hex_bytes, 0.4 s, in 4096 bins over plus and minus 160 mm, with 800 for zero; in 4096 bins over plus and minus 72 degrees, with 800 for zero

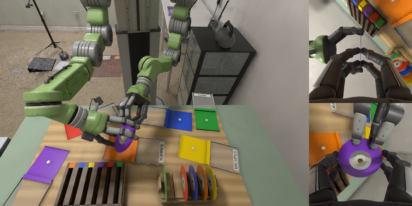R -87 487 280, 71 70 5, 70 -70 -14, 103, tips 19 -60 147, 18 59 147, -18 59 147, -18 -60 147. L -72 476 328, -27 30 -92, 70 71 3, 0, tips 18 7 146, 18 -7 147, -18 -8 146, -18 7 146. Base. Camera 662, 3 75 67, 100 -4 0

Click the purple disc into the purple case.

8008008008008008004CD800800800800800800800800800800800800800800800800800800ECD8008538038007A88038007A780380085A804800800800
